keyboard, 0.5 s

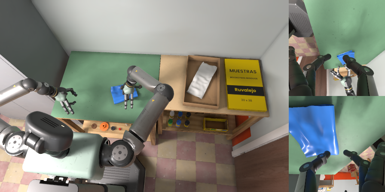R -225 1272 608, -38 91 -15, 30 -3 -95, 34, tips 0 -27 145, 23 102 129, 0 25 147, -23 102 129. L -553 1178 555, 43 89 12, 9 -18 98, 30, tips 0 25 145, 23 -102 129, 0 -23 147, -23 -102 129. Base. Camera 2150, -6 90 43, 100 6 0

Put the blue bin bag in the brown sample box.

R> f20 L> x1
